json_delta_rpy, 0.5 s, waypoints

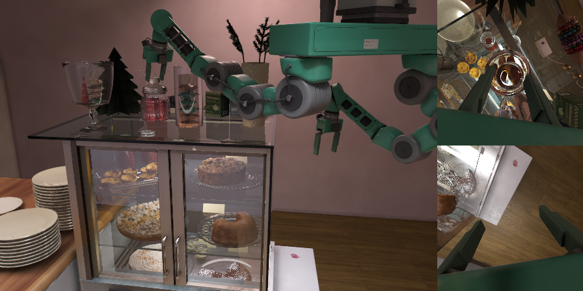R 358 -180 628, 5 7 -100, 14 -99 -6, 104. L 699 461 930, 38 7 -92, 18 -98 0, 53. Base. Camera -815 875 1081, 87 -41 -27, -43 -91 0

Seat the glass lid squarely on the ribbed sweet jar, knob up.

{"left": {"position": {"x": -6.4, "y": -0.4, "z": 10.6}, "grip": 0.57}, "base": {"forward": 0.0, "left": -0.2, "turn_left": 0.0}}
